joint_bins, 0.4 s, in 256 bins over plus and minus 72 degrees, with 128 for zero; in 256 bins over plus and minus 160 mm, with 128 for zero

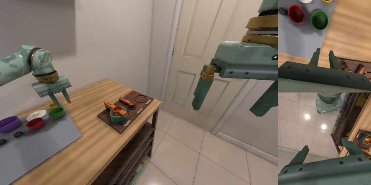R joints 145 39 -90 112 -95 127 -148, 384 -150 278, 0 0 -100, 0 100 0, 110. L joints 108 71 -78 98 -135 133 39, 492 426 125, 1 -1 -100, 87 -49 1, 30. Torso joints 221. Base. Camera 207 14 413, 82 13 -55, 15 -99 0

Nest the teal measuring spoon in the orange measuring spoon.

128 128 128 128 128 128 128 255 131 154 127 130 125 131 100 69 128 128 128 128
